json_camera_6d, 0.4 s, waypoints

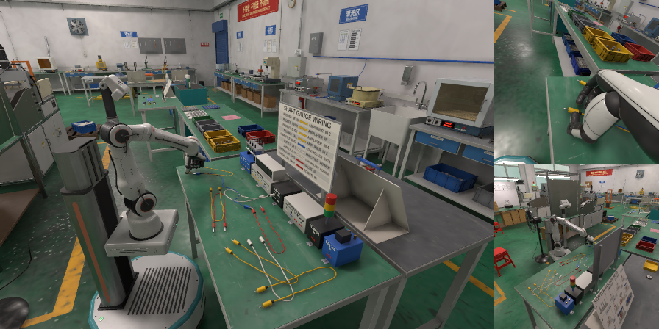R -376 46 1610, -28 84 46, 21 -41 89, 9, tips 24 45 154, 25 89 157, 9 61 105, -14 57 94, -30 55 84. Base. Camera 1554, 0 -91 -42
{"arm": {"position": [-0.376, 0.046, 1.610], "rotation": [-0.937, -0.345, 0.058, 0.207, -0.413, 0.887], "gripper": 0.009, "thumb": [0.024, 0.045, 0.154], "index": [0.025, 0.089, 0.157], "middle": [0.009, 0.061, 0.105], "ring": [-0.014, 0.057, 0.094], "little": [-0.030, 0.055, 0.084]}, "base": [0.000, 0.000, 0.000]}

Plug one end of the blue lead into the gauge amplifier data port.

{"arm": {"position": [-0.376, 0.061, 1.617], "rotation": [-0.935, -0.351, 0.052, 0.204, -0.413, 0.888], "gripper": 0.009, "thumb": [0.024, 0.045, 0.154], "index": [0.025, 0.089, 0.157], "middle": [0.009, 0.062, 0.105], "ring": [-0.014, 0.057, 0.094], "little": [-0.030, 0.055, 0.084]}, "base": [0.000, 0.000, 0.000]}
